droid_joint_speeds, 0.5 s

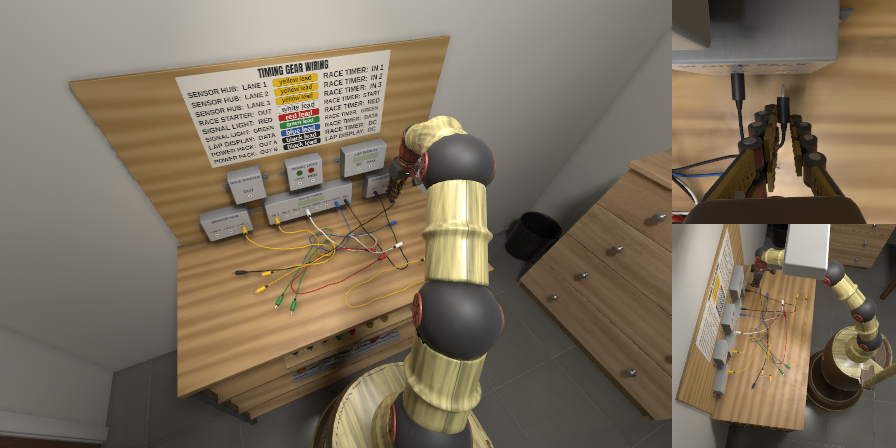R joints 29 30 22 67 7 52 -34, 694 -338 74, 18 0 -98, 2 -100 0, 12. Torso joints 66. Base. Head -22 48. Camera 52 158 777, 62 -25 -74, -37 -93 0

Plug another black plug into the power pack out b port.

[-0.01, -0.01, 0.00, 0.01, 0.00, 0.00, 0.01, 1.00, 0.000, 0.000, 0.000, 0.000, 0.00, 0.00]
